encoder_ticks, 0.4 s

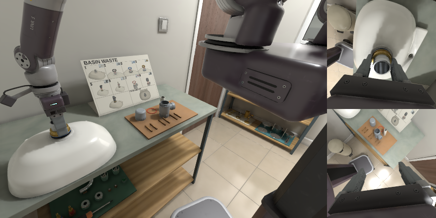R joints 8 -6 15 143 58 27 46, 318 -138 419, 26 35 -90, 94 -31 15, 94. L joints 57 63 26 60 0 31 -126, 315 588 135, 0 1 -100, 93 36 0, 52. Torso joints 910. Camera -181 443 458, 78 -37 -50, -39 -92 6
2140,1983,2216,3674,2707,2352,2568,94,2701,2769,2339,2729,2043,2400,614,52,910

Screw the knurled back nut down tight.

2139,1984,2216,3673,2708,2352,2568,94,2701,2772,2337,2725,2043,2399,574,43,910
